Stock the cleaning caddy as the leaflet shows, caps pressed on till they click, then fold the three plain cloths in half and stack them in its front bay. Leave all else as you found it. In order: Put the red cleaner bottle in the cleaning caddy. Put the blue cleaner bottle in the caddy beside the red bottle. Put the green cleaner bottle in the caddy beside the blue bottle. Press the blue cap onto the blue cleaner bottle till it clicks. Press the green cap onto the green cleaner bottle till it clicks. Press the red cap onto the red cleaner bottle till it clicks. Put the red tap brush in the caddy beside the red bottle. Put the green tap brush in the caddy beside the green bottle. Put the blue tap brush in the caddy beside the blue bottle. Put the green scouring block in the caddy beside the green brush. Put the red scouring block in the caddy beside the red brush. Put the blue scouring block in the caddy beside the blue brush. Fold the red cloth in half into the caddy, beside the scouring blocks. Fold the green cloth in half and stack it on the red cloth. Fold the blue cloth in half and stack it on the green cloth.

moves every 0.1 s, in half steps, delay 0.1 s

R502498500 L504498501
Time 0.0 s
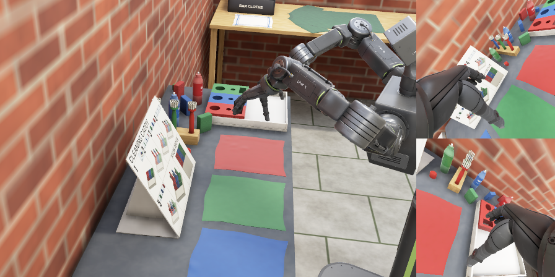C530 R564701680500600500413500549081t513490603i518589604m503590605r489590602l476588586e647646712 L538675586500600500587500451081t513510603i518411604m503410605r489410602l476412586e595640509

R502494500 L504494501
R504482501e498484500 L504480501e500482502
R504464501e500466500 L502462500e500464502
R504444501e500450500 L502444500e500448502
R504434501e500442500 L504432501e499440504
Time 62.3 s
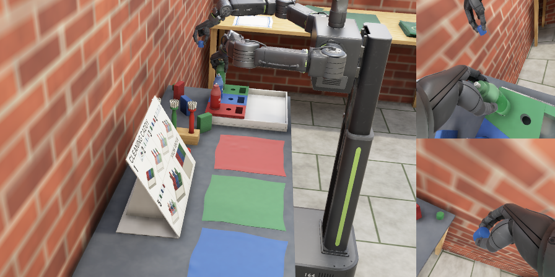C530 R494700822495598484404500530020t513521604i521552606m506555605r492536547l482535542e594655832 L519713772513598513574499433037t513485604i520436605m504436605r492464547l482465542e538659675

L503512497
L503512497t501476493
L502512498
L500512498
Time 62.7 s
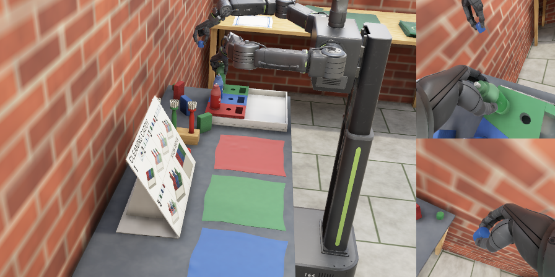C530 R494700822495598484404500530020t513521604i521552606m506555605r492536547l482535542e594655832 L519716772513598513574499433037t513485604i520436605m504436605r492464547l482465542e538660675

L500512498
L501512496
L503512497
L503512497
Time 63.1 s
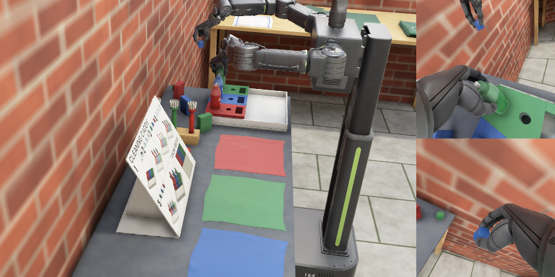C530 R494700822495598484404500530020t513521604i521552606m506555605r492536547l482535542e594655832 L519718772513598513574499433037t512485604i520436605m504436605r492464547l482465542e538662675

Rt505530488m498486494 L503512497
L502510498e502502509
Re494508499
L502496498
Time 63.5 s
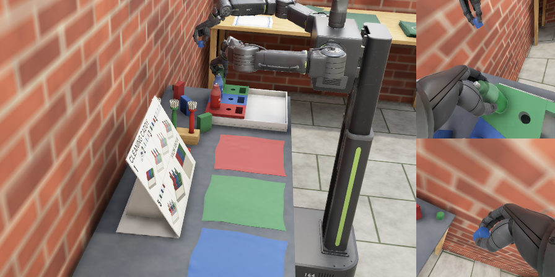C530 R494700822494598484404500530020t514521604i520553606m505554605r492536547l482535542e594655832 L519720772513598513574499433037t512485604i520436605m505436605r492464547l482465542e538663675

L501496496
hold
L501498496
hold
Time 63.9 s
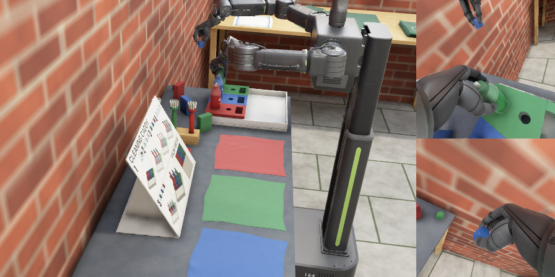C530 R494700822495599484404500530019t515521604i520553606m504554605r492536547l482535542e594656832 L519720772513598513574499433037t512485604i520436605m504436605r492464547l482465542e538662676

hold
Lt501483496i499509498m501508498
Rt502530488m500488495 Lt500495500i500503500m500502500
Lt500501500i500499500m500499500
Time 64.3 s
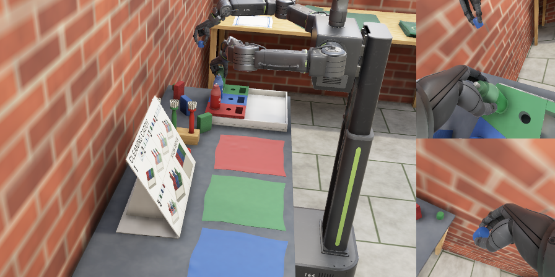C530 R494700822495599484404500530019t515521604i520553606m504554605r492536547l482535542e594656832 L519720772513598513574499433037t512485604i520436605m505436605r492464547l482465542e538662676

Lt500501500i500498500m499499500
Lt500501500i500498500m500498500
Rt501526491i498486495m501490496 Lt500502500i500497500m500497500
Rt501522493i498488496m501492497 Lt500506500i500494500m500494500r500500501l500500501
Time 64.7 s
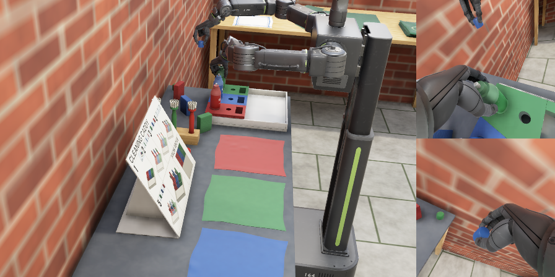C530 R494700822495598484404500530019t514521604i520553606m504554605r492536547l482535542e594656832 L519720772513598513574499433041t512488604i520434605m504434605r492464547l482465542e538662676

Lt501510500i500491500m500491500r500500503l500501503
Rm500491496 Lt501507500i500493500m501494500r500501503l501503504
Rm500490496 Lr500502505l500501503
Lt500500501i500499500r500500503l501502503
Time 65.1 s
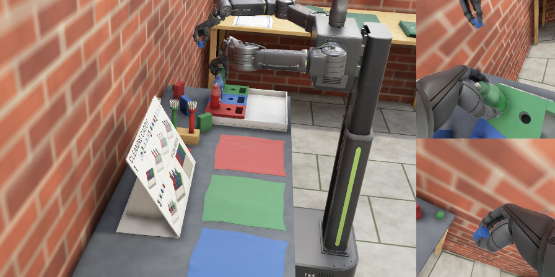C530 R494700822495598484404500530020t513521604i521553606m505555606r492536547l482535542e594656832 L519720772513598513574499433057t513496604i520426606m505426605r492465550l482466545e538662676

Lt500499500r499500503
Lr500500503l501501502
Lr500500502
Ll500500501
Lr500500501l500500501
